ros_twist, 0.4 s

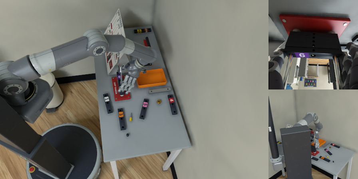R 517 -292 846, -34 51 -79, -83 -56 0, 143, tips 0 -84 177, 30 95 176, 0 82 179, -30 94 177. Base. Camera -211 -670 1981, 51 20 -84, 40 -92 3

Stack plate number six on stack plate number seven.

twist: {linear: {x: 0.000, y: 0.000, z: -0.007}, angular: {x: 0.00, y: 0.01, z: 0.01}}
gripper: {position: 0.148}
thumb: {thumb_x: 0.000, thumb_y: -0.088, thumb_z: -0.012}
index: {index_x: 0.000, index_y: 0.000, index_z: 0.000}
middle: {middle_x: 0.000, middle_y: 0.134, middle_z: -0.006}
ring: {ring_x: 0.000, ring_y: 0.000, ring_z: 0.000}
cmd_vel: {linear: {x: 0.000, y: 0.000}, angular: {z: 0.000}}
